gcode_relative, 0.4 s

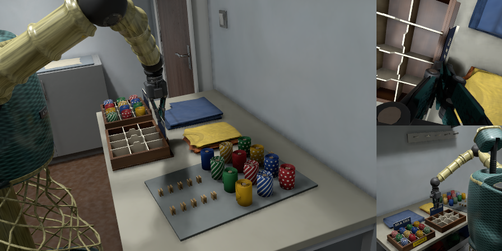R 589 168 124, 0 0 -100, 96 27 0, 2. Base. Camera 721 -1089 630, -1 91 -41, 100 -3 -9

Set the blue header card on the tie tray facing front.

G91 G1 X0.0 Y0.4 Z-9.3 A0.0 B0.0 C0.0 S0.0
